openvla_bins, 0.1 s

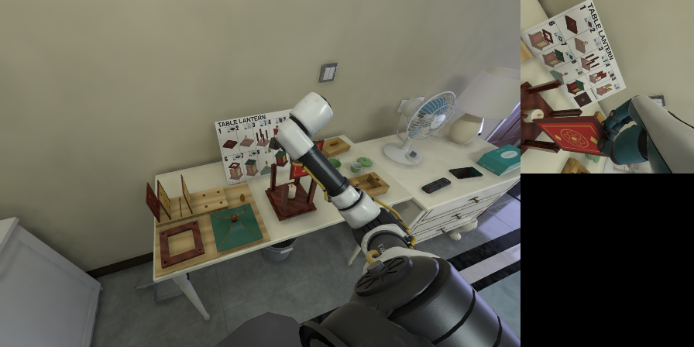R 153 -91 675, 47 50 73, -35 -66 67, 0, tips 15 40 125, 24 54 125, 7 54 125, -10 40 63, -20 36 58. Base. Head -34 43. Camera 752, 0 -73 -69

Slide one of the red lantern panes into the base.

128 129 130 128 128 128 1 128 128 128 128 128 128 128 128 128 128 128 128 128 128 128 128 128 128 128 128
